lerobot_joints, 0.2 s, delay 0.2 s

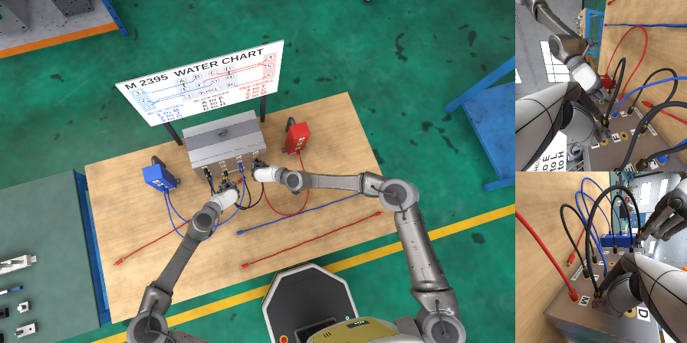R joints 89 28 -112 76 -5 -13 55, 781 90 121, 75 0 -66, 0 100 0, 1, tips 17 39 134, 17 64 136, 7 48 67, -11 47 60. L joints 80 74 -102 101 -9 4 38, 721 240 196, 75 0 -66, 0 100 0, 2, tips 16 -37 134, 17 -63 136, 7 -49 68, -11 -47 60. Torso joints 731. Base. Camera 458 199 1350, 23 -8 -97, -29 -96 1
{"right_j1.pos": 88.8, "right_j2.pos": 28.0, "right_j3.pos": -111.7, "right_j4.pos": 75.9, "right_j5.pos": -5.0, "right_j6.pos": -13.3, "right_j7.pos": 54.9, "right_grip.pos": 1, "right_thumb_x.pos": 16.6, "right_thumb_y.pos": 38.8, "right_thumb_z.pos": 134.4, "right_index_x.pos": 17.1, "right_index_y.pos": 64.1, "right_index_z.pos": 136.1, "right_middle_x.pos": 7.4, "right_middle_y.pos": 48.4, "right_middle_z.pos": 66.9, "right_ring_x.pos": -11.0, "right_ring_y.pos": 47.3, "right_ring_z.pos": 59.8, "left_j1.pos": 79.7, "left_j2.pos": 74.1, "left_j3.pos": -102.1, "left_j4.pos": 100.9, "left_j5.pos": -8.8, "left_j6.pos": 4.0, "left_j7.pos": 38.3, "left_grip.pos": 2, "left_thumb_x.pos": 16.3, "left_thumb_y.pos": -37.2, "left_thumb_z.pos": 134.4, "left_index_x.pos": 17.2, "left_index_y.pos": -62.8, "left_index_z.pos": 136.4, "left_middle_x.pos": 7.2, "left_middle_y.pos": -48.9, "left_middle_z.pos": 67.6, "left_ring_x.pos": -10.8, "left_ring_y.pos": -47.2, "left_ring_z.pos": 60.1, "t1.pos": 730.6, "forward.pos": 0.0, "left.pos": 0.0, "turn_left.pos": 0.0}

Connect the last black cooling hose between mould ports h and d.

{"right_j1.pos": 88.6, "right_j2.pos": 27.7, "right_j3.pos": -111.6, "right_j4.pos": 74.8, "right_j5.pos": -4.9, "right_j6.pos": -12.6, "right_j7.pos": 54.7, "right_grip.pos": 0, "right_thumb_x.pos": 26.7, "right_thumb_y.pos": 82.2, "right_thumb_z.pos": 110.2, "right_index_x.pos": 26.8, "right_index_y.pos": 20.0, "right_index_z.pos": 109.0, "right_middle_x.pos": 7.3, "right_middle_y.pos": 48.5, "right_middle_z.pos": 67.1, "right_ring_x.pos": -11.0, "right_ring_y.pos": 47.4, "right_ring_z.pos": 59.2, "left_j1.pos": 79.7, "left_j2.pos": 74.0, "left_j3.pos": -102.2, "left_j4.pos": 100.8, "left_j5.pos": -8.8, "left_j6.pos": 4.1, "left_j7.pos": 38.3, "left_grip.pos": 0, "left_thumb_x.pos": 25.3, "left_thumb_y.pos": -59.2, "left_thumb_z.pos": 126.3, "left_index_x.pos": 21.0, "left_index_y.pos": -40.4, "left_index_z.pos": 127.1, "left_middle_x.pos": 7.1, "left_middle_y.pos": -48.8, "left_middle_z.pos": 67.7, "left_ring_x.pos": -10.8, "left_ring_y.pos": -47.2, "left_ring_z.pos": 60.2, "t1.pos": 730.6, "forward.pos": 0.1, "left.pos": 0.0, "turn_left.pos": 0.0}
